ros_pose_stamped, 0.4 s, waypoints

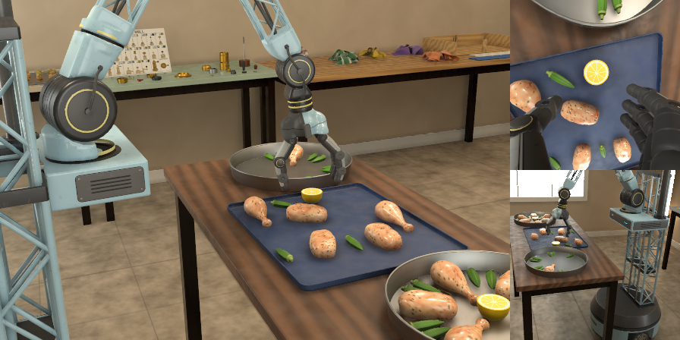R 608 -23 94, 14 -4 -99, 94 -30 14, 106, tips 0 -70 176, 30 63 178, 0 60 178, -30 61 178. Base. Camera -92 -1344 604, 36 88 -31, 92 -39 -3
pose: {position: {x: 0.6081, y: -0.0228, z: 0.0937}, orientation: {x: 0.804, y: 0.590, z: 0.045, w: 0.056}}
gripper: {position: 0.1065}
thumb: {thumb_x: 0.0000, thumb_y: -0.0702, thumb_z: 0.1764}
index: {index_x: 0.0303, index_y: 0.0627, index_z: 0.1782}
middle: {middle_x: 0.0000, middle_y: 0.0596, middle_z: 0.1779}
ring: {ring_x: -0.0303, ring_y: 0.0607, ring_z: 0.1781}
base: {forward: 0.0000, left: 0.0000, turn_left: 0.000}

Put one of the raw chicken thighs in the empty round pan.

pose: {position: {x: 0.5679, y: -0.1205, z: 0.0903}, orientation: {x: 0.820, y: 0.570, z: 0.027, w: 0.040}}
gripper: {position: 0.0805}
thumb: {thumb_x: 0.0000, thumb_y: -0.0557, thumb_z: 0.1760}
index: {index_x: 0.0303, index_y: 0.0444, index_z: 0.1782}
middle: {middle_x: 0.0000, middle_y: 0.0474, middle_z: 0.1779}
ring: {ring_x: -0.0303, ring_y: 0.0492, ring_z: 0.1782}
base: {forward: -0.0002, left: 0.0000, turn_left: 0.000}
